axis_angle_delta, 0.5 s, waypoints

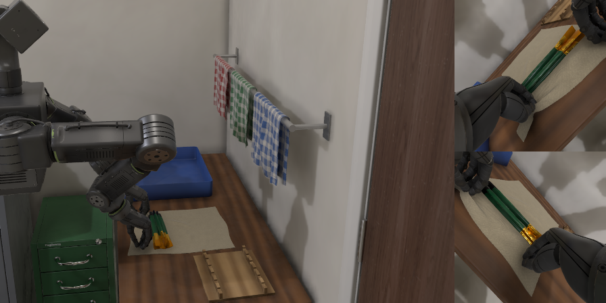R 355 -34 14, 0 0 -100, 100 8 0, 0, tips 13 34 105, 18 45 106, 3 44 106, -10 44 102, -24 46 92. L 371 143 12, 0 -1 -100, -98 21 0, 0, tips 13 -42 100, 18 -49 105, 4 -47 104, -10 -44 102, -23 -47 92. Base. Camera 205 -1436 781, 26 91 -33, 96 -27 2

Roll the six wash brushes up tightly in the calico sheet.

right position: 0.1 0.0 -0.3; thumb: 0.6 3.9 -2.5; index: -0.2 -2.4 -1.2; middle: 0.1 -1.3 -0.7; ring: 0.0 -0.6 0.0; little: 0.1 -0.6 0.0
left position: 0.1 0.0 -0.2; rotation: 0.97 0.23 0.06 0.5; thumb: 0.5 -2.4 -1.6; index: -0.1 2.1 -1.0; middle: 0.0 0.8 -0.4; ring: 0.0 0.1 0.0; little: 0.0 0.1 0.0
base: 0.0 0.0 0.0
